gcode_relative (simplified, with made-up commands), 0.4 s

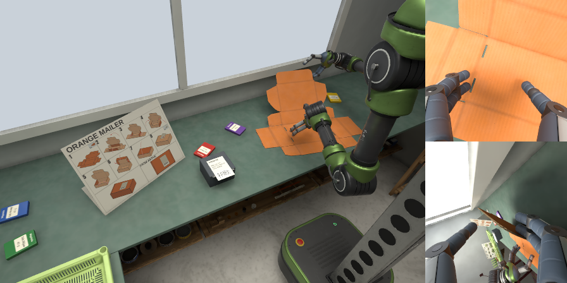R 724 -165 1003, 22 88 -43, -26 -37 -89, 66, tips 0 -42 145, 12 41 147, -12 42 147. L 454 51 848, 45 1 -89, -1 -100 -2, 89, tips 0 54 146, 12 -53 147, -12 -52 147. Base. Camera -245 877 1685, 66 -31 -68, -42 -91 0

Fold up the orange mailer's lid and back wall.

T1 G91 G1 X0.6 Y0.1 Z0.0 A0.0 B0.5 C0.3 S66.0
T2 G91 G1 X2.5 Y5.4 Z1.3 A-0.3 B0.8 C1.4 S92.2
